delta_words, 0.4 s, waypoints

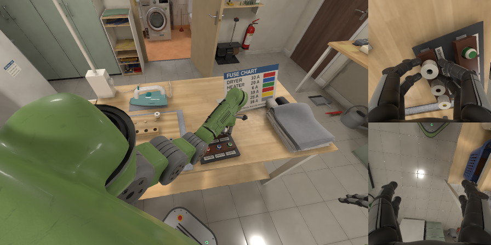R 591 565 23, 0 100 1, -29 -1 96, 126, tips 18 -74 147, 18 74 147, -18 74 147, -18 -74 147. L 233 702 479, 0 100 0, -15 0 -99, 33, tips 19 24 146, 18 -25 146, -18 -25 147, -18 24 147. Base. Head 37 53. Camera 770, 0 80 60, 100 0 0

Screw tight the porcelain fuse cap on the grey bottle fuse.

R right 0r500500500 L left 1 up 1 tipaway 0 close 18t500491500i500509500m500508500r500494500 B500500500 E496500
